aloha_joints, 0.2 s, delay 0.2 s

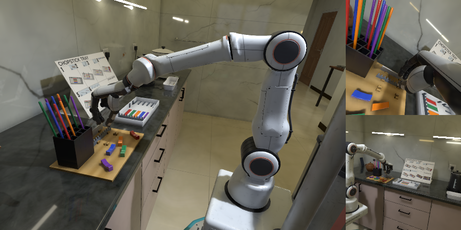R joints -6 -1 112 -9 27 -5, 658 83 934, 17 0 -99, 98 10 17, 12, tips 21 50 177, 34 83 178, 9 84 178, -14 57 94, -30 56 85. Torso joints 331. Base. Camera 162 647 1309, 31 -85 -42, -92 -37 9
[-0.111, -0.026, 1.953, -0.164, 0.463, -0.080, 0.09, 0.021, 0.050, 0.177, 0.034, 0.083, 0.178, 0.009, 0.084, 0.178, -0.014, 0.057, 0.094, -0.030, 0.056, 0.085, 0.331, 0.000, 0.000, 0.000]

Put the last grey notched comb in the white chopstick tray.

[-0.106, -0.011, 1.953, 0.039, 0.445, -0.313, 0.09, 0.021, 0.049, 0.177, 0.034, 0.083, 0.178, 0.009, 0.084, 0.178, -0.014, 0.057, 0.094, -0.030, 0.056, 0.085, 0.331, 0.000, 0.000, 0.000]
